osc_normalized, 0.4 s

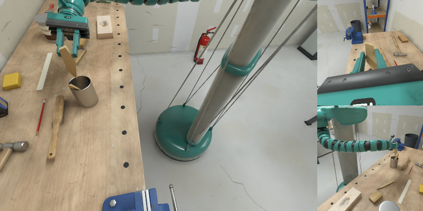R 316 547 1126, -63 70 -33, 70 70 16, 29. Camera -118 726 1406, 30 -51 -80, -82 -56 6

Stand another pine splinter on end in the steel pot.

[0.039, -0.008, -0.349, 0.000, 0.005, -0.002, 0.51]
